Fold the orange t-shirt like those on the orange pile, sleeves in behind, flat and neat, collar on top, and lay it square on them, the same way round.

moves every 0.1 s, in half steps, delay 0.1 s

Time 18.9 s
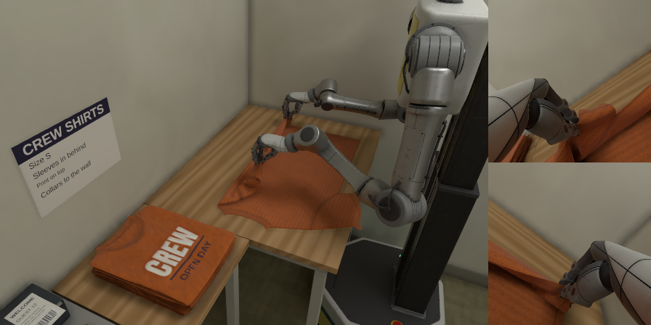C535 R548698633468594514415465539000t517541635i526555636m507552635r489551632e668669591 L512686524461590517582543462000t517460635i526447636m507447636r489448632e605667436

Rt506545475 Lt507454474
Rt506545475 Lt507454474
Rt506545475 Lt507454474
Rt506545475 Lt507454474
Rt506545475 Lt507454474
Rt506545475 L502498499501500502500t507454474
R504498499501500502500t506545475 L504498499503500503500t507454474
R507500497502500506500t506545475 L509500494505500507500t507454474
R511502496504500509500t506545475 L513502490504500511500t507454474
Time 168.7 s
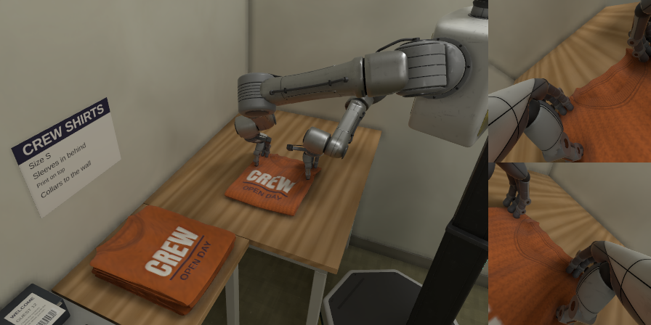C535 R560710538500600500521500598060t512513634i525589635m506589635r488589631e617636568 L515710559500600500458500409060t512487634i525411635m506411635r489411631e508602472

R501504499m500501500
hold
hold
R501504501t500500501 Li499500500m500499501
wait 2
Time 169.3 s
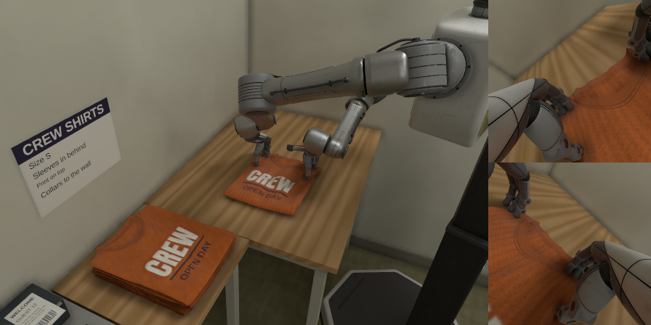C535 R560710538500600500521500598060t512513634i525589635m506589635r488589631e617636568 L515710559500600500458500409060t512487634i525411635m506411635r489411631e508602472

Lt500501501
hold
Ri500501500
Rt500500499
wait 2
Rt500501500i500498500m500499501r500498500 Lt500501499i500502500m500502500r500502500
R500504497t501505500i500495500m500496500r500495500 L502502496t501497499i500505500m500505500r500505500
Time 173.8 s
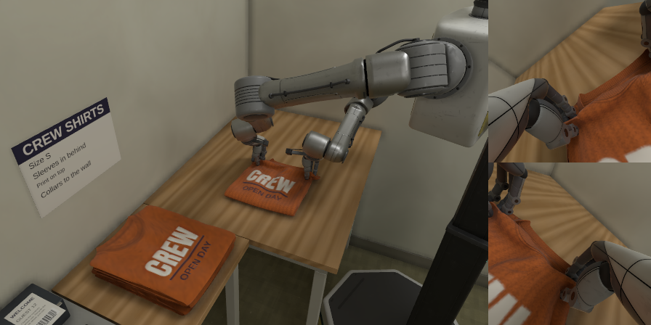C535 R558710532500600500521500598008t517538633i523564635m507563636r489559632e615637563 L513710553500600500458500409004t517460633i526440636m507438636r489446631e506601466

Rt505540479 Lt505460479r500502500
Rt505540479 Lt505460479i494527487
Rt505540479 Lt505460479m499515493
R503500500t505540479 L502502496t505460479
R503492500t505540479 L502496496499498501500t505460479i493527487m499516493
R503480500t505540479 L502486496t505459478r500502499
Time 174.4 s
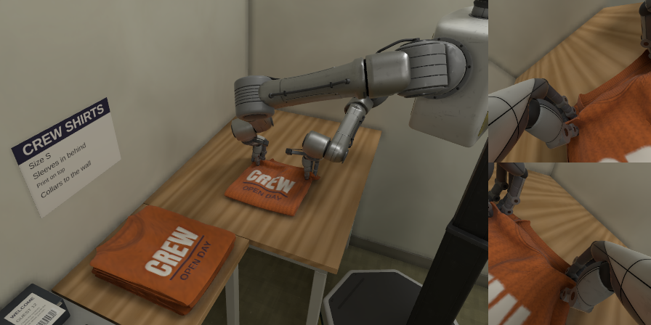C535 R559710532500600500521500598008t517538633i523564635m507563636r488557632e615637563 L513709553500600500458500409004t517459633i526440636m506438636r489447632e505600466

R504468502500498500500t505540479 L502472496500498500500t505459478i493528486
R506462503500496500500t505540479 L502462496500496500500t505460478m500516492
R506462503500494500500t505540479i497475488e492478521 L504460496501494501500t505460478i492528486
R504464504500494500500t505540479e487468524 L504460499501494501500t505460478
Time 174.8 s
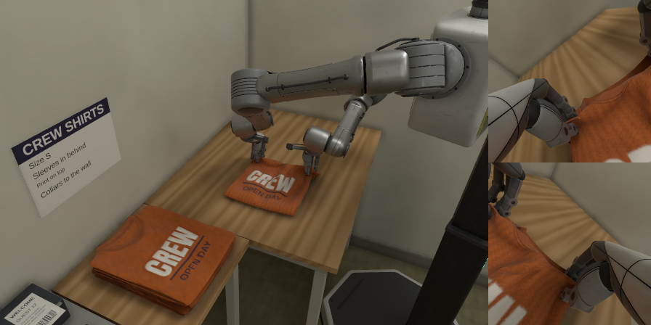C535 R559703532500600500519500598008t517538633i524563635m507562635r488556631e615635567 L512704553500600500460500408002t517458633i526440637m506439637r489448631e503592466

R504466507500494500500t505540479i496475489e485464525 L504464499500494500500t505460478e493480490
R504466507500494500500t505541478m498485493e485464525 L506466497500494500500t505460478e493494479
R504466507500492500500t506542478e487466524 L503468494499492501500t505460478
R504468507500492500500t506542478i494476489e490468524 L504466496500492500500t505460478i492528486m499517491
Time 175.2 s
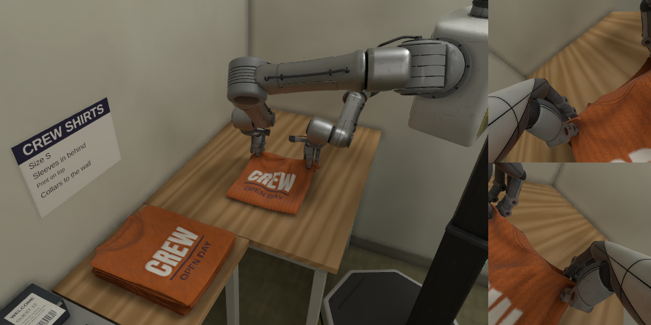C535 R559696534500600500515500599008t516537634i527562635m506562636r488557632e612628572 L512697552500600500465500406002t517458633i527441637m507439637r489449631e501589462

R505470509500492500500t506542478m500485493e491470522 L504468496500494500500t505460478
R505474509t506542478e494474520 L504474496500496500500t505460478
R505482509499496499500t506542478i496475488 L503480497500496500500t505460478m498517492
R504490504t506542478m500485493 L504488499t505460478
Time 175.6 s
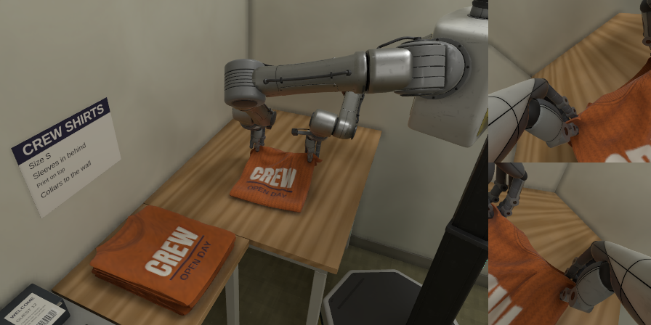C535 R559691535499600500510500599008t516537634i524562636m506561636r488556631e611623575 L511691552500600500468500405002t517458633i527441637m508439637r489449631e500588458

Rt506542478 Lt505460478
R503498500t506543478i495475488 Lt505459478i492529486
Rt506543478 Lt505459478
Rt506543478 Lt506459478
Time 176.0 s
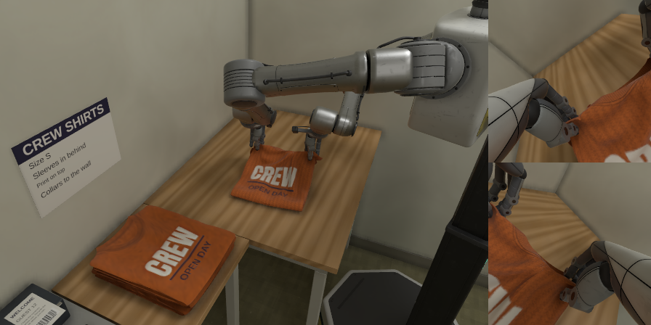C535 R560690536500600500509500600008t516537634i525562636m506561636r488556631e611622576 L511690552500600500469500405002t517458634i527441637m509439637r489449631e500588457

Rt506543478i496474488 Lt506459477i492529486m496518491
Rt506543478 Lt506459477
R504498499501500501500t506543478 Lt506459477
Rt506544478m500484493 Lt506458477
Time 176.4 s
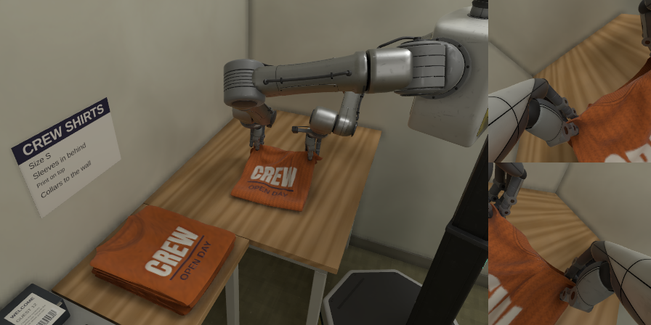C535 R560690536500600500509500600008t516537634i525562636m506561636r488556631e611622576 L511690552500600500469500405001t517458634i526441637m502442636r489449631e500588457

Rt506544477 Lt506458477
R504498502t506544477m499484492 Lt506458477m504514492
Rt506544477i495473488 Lt506458477
Rt506545477 Lt506458477m503515492
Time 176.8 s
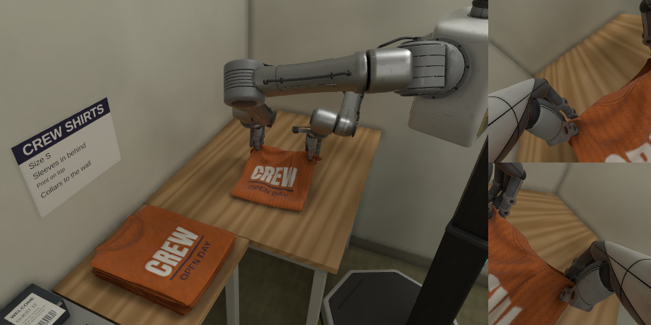C535 R560690536500600500510500600008t516537634i525561636m508561637r488556631e611622576 L511690552500600500469500405001t517458634i527441637m503442636r489449631e500588457

Rt506545477m498483492 Lt506459477
Rt506546477i494474487 Lt506459477i492530485
Rt507546476m499483492 Lt506459477
Rt507546476i494474487 Lt506459477
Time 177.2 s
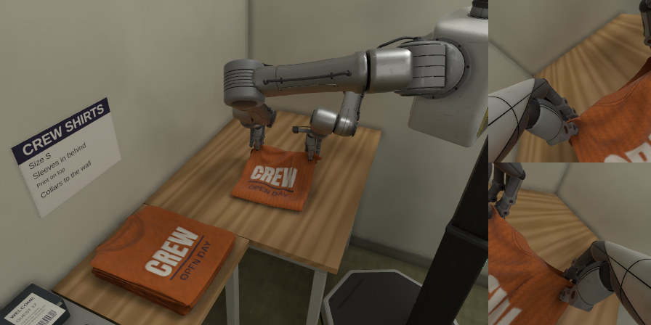C535 R560690536500600500510500600007t516536635i526560636m504560637r488556631e611622576 L511690552500600500469500405001t517458634i527441637m507441637r489449631e500588457

Rt507547476 Lt506459477
Rt507547476 Lt506459477
Rt507547476 Lt506459477
Rt507547476 Lt506459477
Rt507547476 Lt506459477
Rt507547476 Lt506459477
Rt507547475m502483491 Lt506459477
Rt507547475 Lt506459477
R501494501t507547475 L504494499t506459477
R503490503500498500500t507547475 L504490499500498500500t506459477
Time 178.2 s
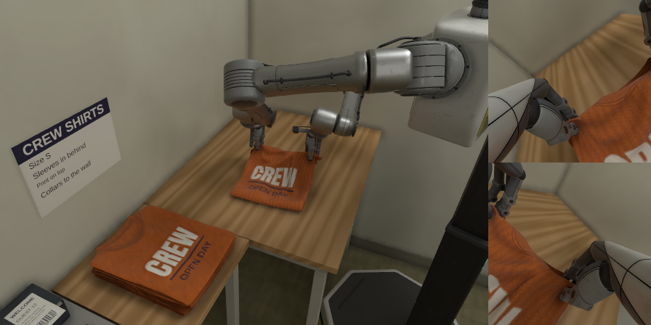C535 R560690536500600500509500600007t516536635i525560636m505560637r488555631e611622576 L511690552500600500469500405001t517458634i526441637m507441637r489449631e500587457

R504488504500496500500t507547475e496482510 L504488499501496501500t506459477
R504484507501494499500t507547475e494478511 L503486497503494500500t506459477
R503480509503494500500t507547475e495478513 L501482499t506459477
R504478510503494500500t507547475e497480514 L504480499501494499500t506459477
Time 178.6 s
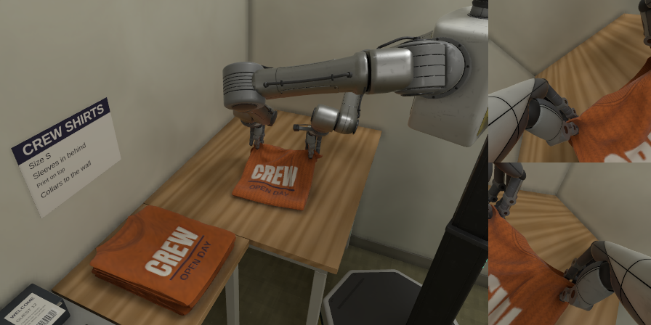C535 R560688537500600501507499600007t516536635i525560636m505560637r488555631e611620578 L511688551500600501472501404001t517458634i526441637m507441637r489449631e500589454

R505476511503492500500t507547475e495476515 L504476499503492500500t506459477
R504474513501490499500t507547475e494472517 L502474496503492500500t506459477
R503470514501490499500t507547475e495470518 L500470497503492500500t506459477
R503468514503490500500t507547475e495466518 L500470497503490500500t506459477
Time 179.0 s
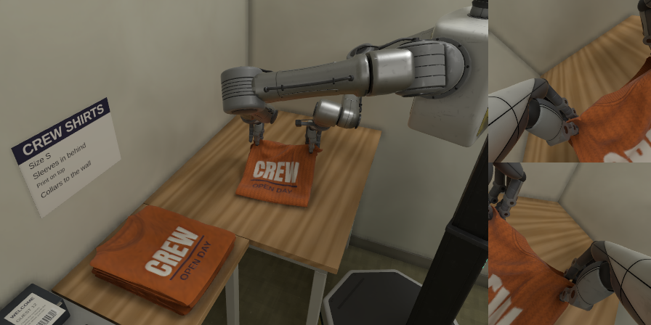C535 R560682540500600503501497600007t516536635i525560636m505560637r488555631e610613582 L511683551500600503477503403001t517458634i526441637m507441637r489449631e499589449

R501464516504488499500t507547475e490452518 L500466497504490499500t506459477
R501462518504488499500t507547475e484434521 L499464499504490499500t506459477
R501462518504486499500t507547475e481428518 L499464499504488499500t506459477
R500462520504486499500t507547475e484426518 L497464497503488500500t506459477
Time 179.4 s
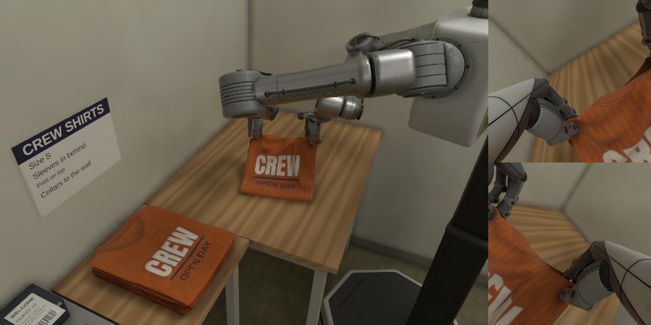C535 R560675543500600505492495600007t516536635i525560636m505560637r488555631e607601586 L510676551501600505485505401001t517458634i526441637m507441637r489449631e499590443

R500462520504488499500t507547475e491438517 L499464496503488500500t506459477
R500464517503488500500t507547475e500454517 L499466496504488499500t506459477
R498464518504486499500t507547475 L500466497506488500500t506459477
R497464520506486500500t507547475 L497464497506488500500t506459477
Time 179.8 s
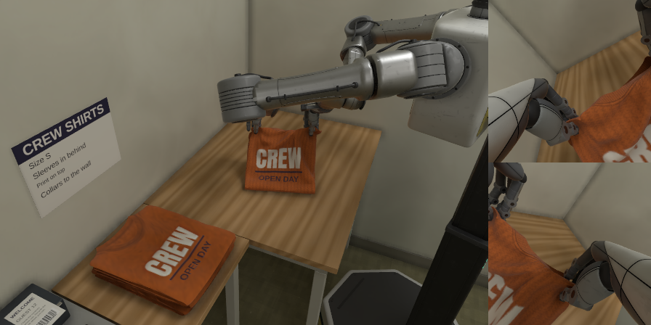C535 R559668547500600508483492598007t516537635i525560636m505560637r488555631e606590589 L509669550501600508494508401001t517458634i526441637m507441637r489449631e499590438

R495464518506486500500t507547475 L496466496506488500500t506459477
R495464518506486500500t507547475 L494466497506488500500t506459477
R494466520507486502500t507547475 L494466497504488502500t506459477
R492466521506488503500t507547475 L494466497504488502500t506459477
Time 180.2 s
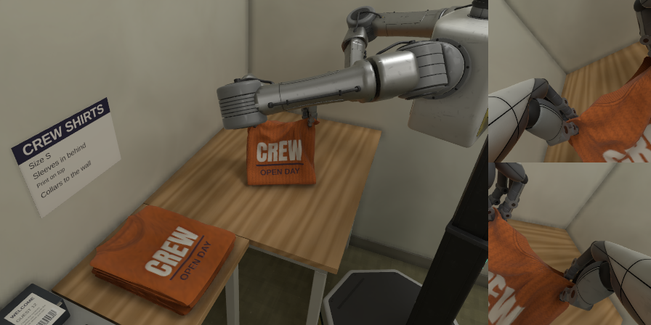C535 R557660552499599513473488595007t516537635i525560636m505560637r488555631e607583592 L507662550500599512503512401001t517458634i526441637m507441637r489449631e499591433

R492466521504488502500t507547475 L494466497506488500500t506459477
R491466520506486500500t507547475e505462509 L494468497507486502500t506459477
R490466518507486502500t507547475e504462507 L496470496506486503500t506459477
R490468518507486502500t507546475e505462509 L496468496504488502500t506459477
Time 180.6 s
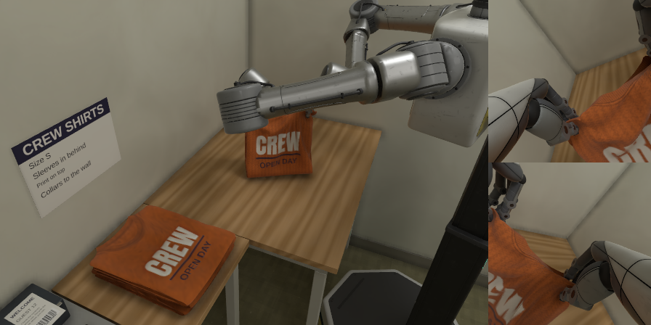C535 R555653556497599517464484592007t516537635i525560636m505560637r488555631e609576594 L505655549497599516512517402000t517457634i526441637m507441637r489449631e500591430

R491468520504486502500t507546475 L493468496506488500500t506459477
R490466521504486502500t507546475 L492466497506488500500t506459477
R490468518507486502500t507546475 L494468497506486500500t506459477
R490468518507486502500t507546475 L496468496506486503500t506459477
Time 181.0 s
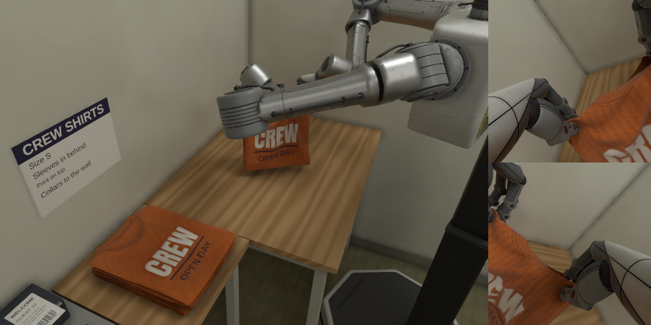C535 R552647561495598520456480587007t516537635i525560636m505560637r488555631e611569597 L503649549496598520521520404000t517457634i526441637m507441637r489449631e500592427

R488468517506486503500t507546476i495473487 L497468494506486503500t506459477
R490466518506486503500t507546476 L494468494506486503500t506459477
R490466518506484503500t507546475 L496468496506486503500t506459477
R488466520506484503500t507546476i495472486e517468509 L496466496506486503500t506459477
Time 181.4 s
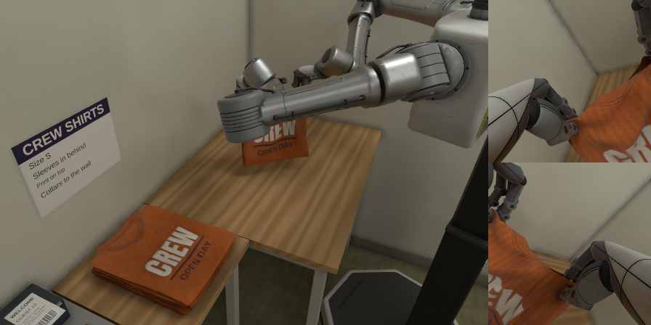C535 R548640564491597524447475581007t516537635i524561637m505560637r488555631e614563599 L501642548492597523531525408000t517457634i526441637m507441637r489449631e500593424

R487468518506486503500t506546476e517468512 L497466494506486503500t506459477
R487468518506486503500t506546476e515472507 L497466494506486503500t506459477
R485470517506484503500t507546476 L496470493506486503500t506459477
R485474517506484503500t507546475 L496472493506484503500t506459477
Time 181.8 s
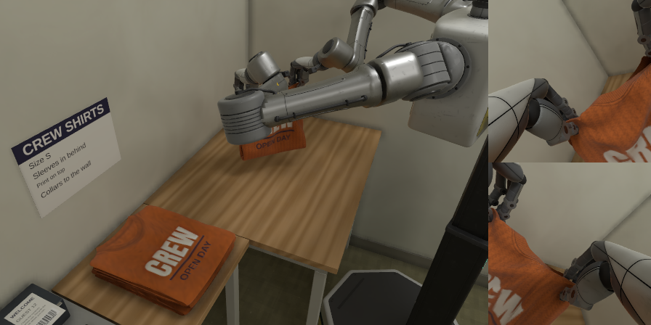C535 R545634568487596526440471575007t516537635i526561637m505560637r488555631e617558600 L500636547488596526538529412000t517457634i526441637m507441637r489449631e501592423

R484476518506486503500t507546475e519500515 L497470494506484503500t506459477
R484480515506486503500t507546476 L497474494506486503500t506459477
R483484514504484504500t507546476 L496480493506486503500t506459477
R480488514504482504500t507546476 L497486491506484503500t506459477
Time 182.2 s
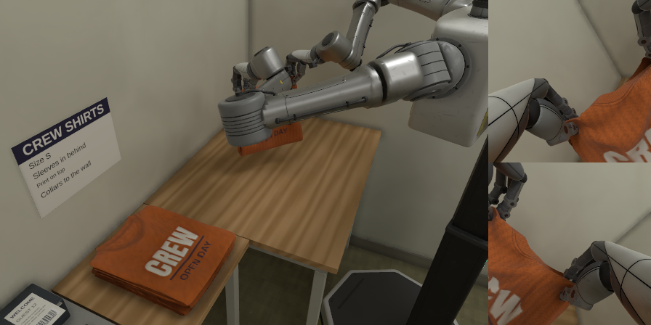C535 R540629572482594529432467566007t516537635i526561637m505560637r488555631e621556603 L498630545483594529548534419000t517457634i526441637m507441637r489449631e501593422

R481490512503482503500t507546476 L496488490504482504500t506459477e500506508
R484490512503482503500t506546476 L496488490503482503500t506459477
R484492512503484503500t506546476 L499488490503482503500t506459477
R484494510503486503500t506546476 L500490492503484503500t506459477
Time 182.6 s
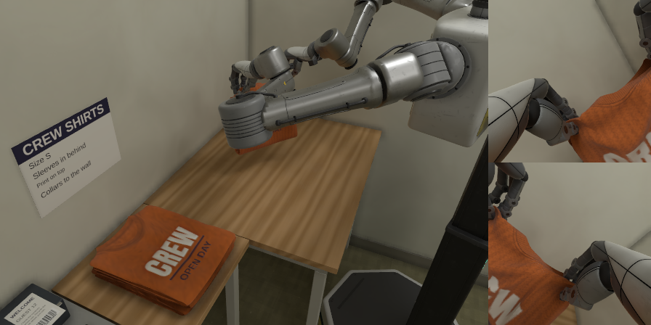C535 R535628575477593529425464556007t516537635i526561637m505560637r488555631e624555605 L496628543477593529557537427000t517457634i526441637m507441637r489449631e501595423

R486494508500488503500t506546476 L499494490501486501500t506459477
R488494508500490503500t506546476 L499494490501488501500t506459477
R490496507501490501500t506546476 L499496493500490503500t506459477
R493498504501492501500t506546476 L500496494500490503500t506459477
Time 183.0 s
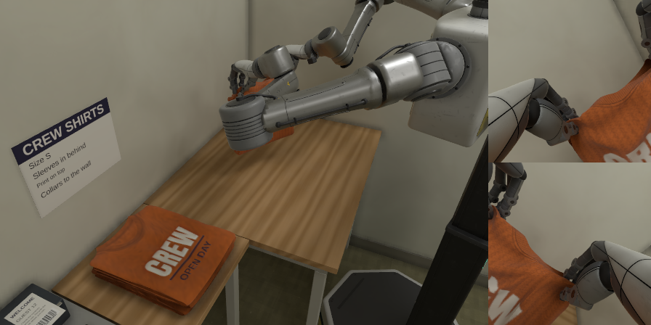C535 R532627576473592527422463550007t516538635i526561637m505560637r488555631e626555606 L495627541473592528564539433000t517457634i526441637m507441637r489449631e501596424

R493498504501494501500t506546476e500498500 L502496496501492501500t506459477
R496498504501496501500t506546476 L502498496501494501500t506459477
Rt506546476 Lt506459477
R504498499500498500500t506546476 Lt506459477
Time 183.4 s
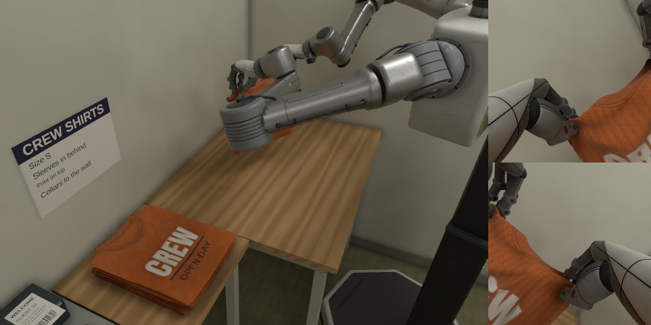C535 R530627577472592527420462546007t516538635i526561637m505560637r488555631e626555606 L494627540471592527567540437000t517457634i526441637m507441637r489449631e502597425

Rt506546476 Lt506459477
Rt506546476 Lt506459477
Rt506546476 Lt506459477
Rt506546476 Lt506459477
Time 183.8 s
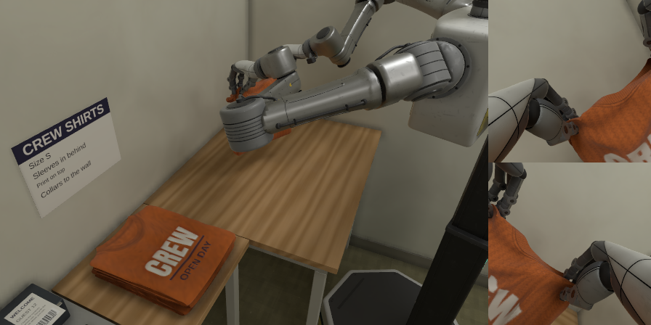C535 R530627577472592527420462546007t516538635i526561637m505560637r488555631e626555606 L494627540471592527566540437000t517457634i526441637m507441637r489449631e502597425

Rt506546476 L503496500t506459477
Rt506546476 Lt506459477
Rt506546476 Lt506459477
Rt506546476 Lt506459477
Rt506546476 Lt506459477
Rt506546476 Lt506459477
Rt506546476 Lt506459477
Rt506546476 Lt506459477
Rt506546476 Lt506459477
Rt506546476 Lt506459477 B498502501
Rt506546476 Lt506459477 B494509504
R503496497t506546476 Lt506459477 B487520509
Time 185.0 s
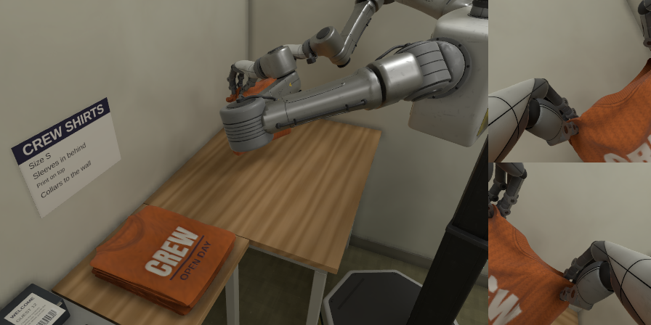C535 R529627576472592526420462546007t516538635i526561637m505560637r488555631e625555604 L494627539471592527567540437000t517457634i526441637m507441637r489449631e501597422

Rt506546476 Lt506459477 B479530514
Rt506546476 Lt506459477 B472538518
Rt506546476 Lt506459477 B468545521
Rt506546476 Lt506459477 B465550524
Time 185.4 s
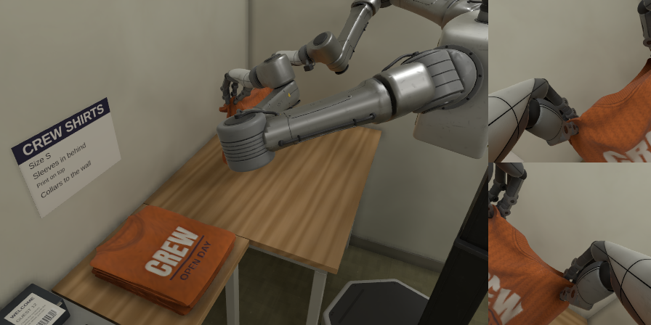C535 R521627550470592525417462541007t516538635i526561637m505560637r488555631e616555584 L488627511469592526570540441000t517457634i526441637m507441637r489449631e501597396

Rt506546476 Lt506459477 B462553525
Rt506546476 Lt506459477 B461553525
Rt506546476 Lt506459477 B463552525
Rt506546476 Lt506459477 B466548524
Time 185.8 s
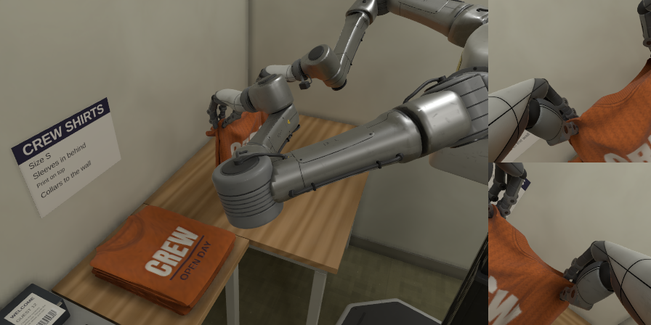C535 R512627513469592523415462535007t516538635i526561637m505560637r488555631e604555554 L481627472468592524574540446000t517457634i526441637m507441637r489449631e503597358

Rt506546476 Lt506459477 B470543521
Rt506546475 Lt506459477 B475536517
Rt506546475 Lt506459477 B481527512
Rt506546476 Lt506459477 B488516508
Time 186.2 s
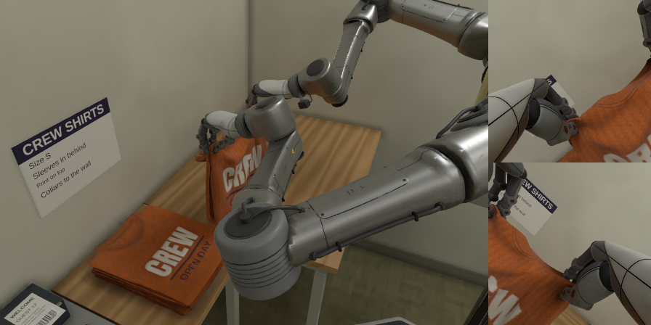C535 R506627486467592522413462531006t516538635i526561637m505560637r488555631e597555533 L478627443467592522577540450000t517457634i526441637m507441637r489449631e506597332

Rt506546476 Lt506459477 B496507504
Rt506546476 Lt506459477m498517491 B502508503
Rt506546475 Lt506459477 B506519506
Rt506546475 Lt506459477 B509532510
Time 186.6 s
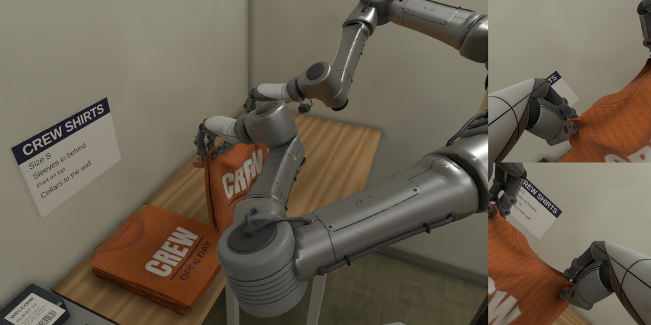C535 R504627483467592520413462530006t516538635i526561637m505560637r488555631e592555528 L477626440466592521577540451000t517457634i526441637m501444636r489450630e505597326

Rt506546476 Lt506459477m504513493 B511544514
Rt506546476 Lt506459477 B513552518
Rt506546476 Lt506460477 B515557520
Rt506546475 Lt506460477 B515558519
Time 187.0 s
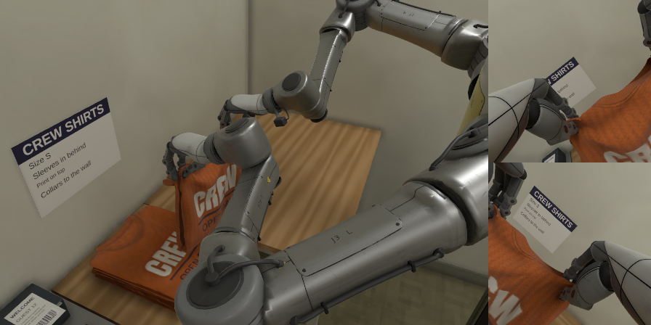C535 R483627457466592519411462525006t516538635i526561637m505560637r488555631e569555510 L457627413465592520580540455000t517457634i526441637m503444636r489450631e493597303

Rt506546475 Lt506460477 B515556518
Rt506546476 Lt506460477 B514551517
Rt506546476 L506496503500500500500t506460477 B512543515
Rt506546476 Lt506460477 B508533511
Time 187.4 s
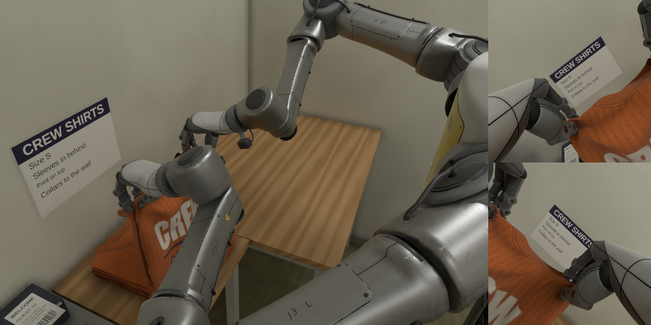C535 R463627435465592518410462521006t516538635i526561637m505560637r488555631e548555491 L440627389465592518582540459000t517457634i526441637m503444636r489449631e481597281

Rt506546475 Lt506460477 B505520507
Rt506546475 Lt506460477
Rt506546476 Lt506460477
Rt506546476 Lt506460477
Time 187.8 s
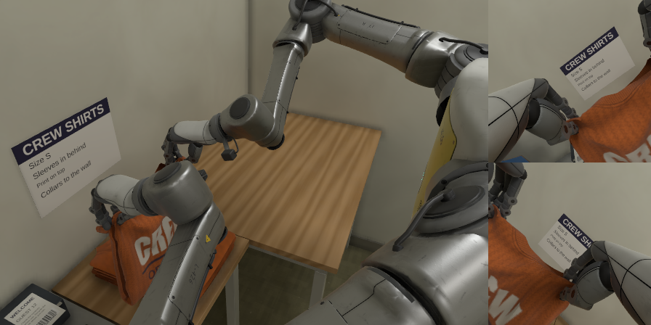C535 R459627429465592517410462520006t516538635i526561637m505560637r488555631e543555487 L437627384464592518583540460000t517457634i526441637m503444636r489449631e478597276

Rt506546476 Lt506460477
Rt506546475 Lt506460477
Rt506546475 Lt506460477
Rt506546475 Lt506460477
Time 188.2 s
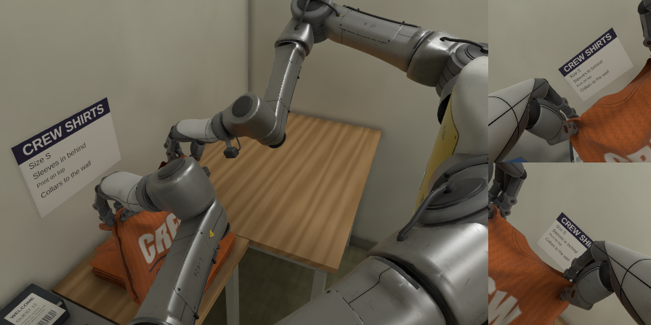C535 R459627429465592517410462520006t516538635i526561637m505560637r488555631e543555486 L437627383464592518583540460000t517457634i526441637m503444636r489449631e479597275

Rt506546476 Lt506460477
Rt506546476 Lt506460477
Rt506546475 Lt506460477
Rt506546475 Lt506460477
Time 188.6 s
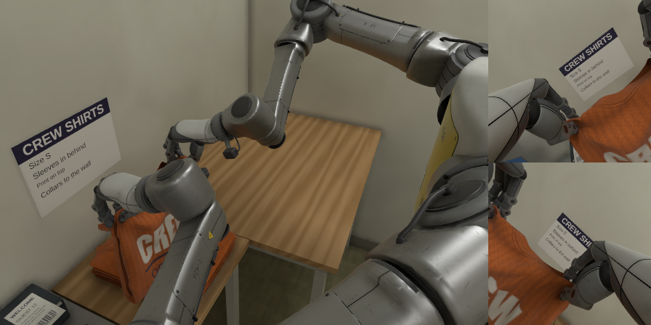C535 R459627429465592517410462520006t516538635i526561637m505560637r488555631e543555486 L437627384464592517583540460000t517457634i526441637m503444636r489449631e478597276

Rt506546475 Lt506460477
Rt506546476 Lt506460477
Rt506546476 Lt506460477
Rt506546475 Lt506460477
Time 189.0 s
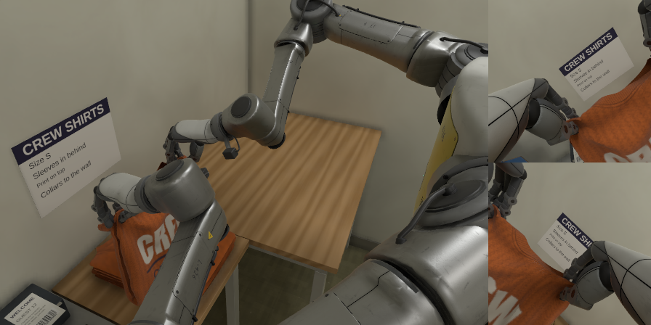C535 R459627429465592517410462520006t516538635i526561637m505560637r488555631e543555486 L437627384464592518583540460000t517457634i526441637m503444636r489449631e479597275

Rt506546475 Lt506460477
Rt506546475 Lt506460477
Rt506546476 Lt506460477
Rt506546476 Lt506460477
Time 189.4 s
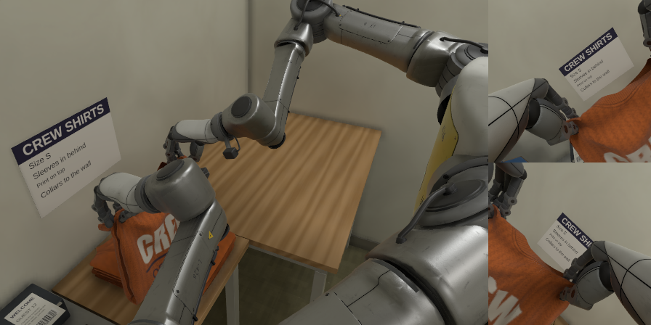C535 R459627429465592517410462520006t516538635i526561637m505560637r488555631e543555486 L437627384464592518583540460000t517457634i526441637m503444636r489449631e479597275

Rt506546475 Lt506460477
Rt506546475 Lt506460477
Rt506546475 Lt506460477
Rt506546476 Lt506460477
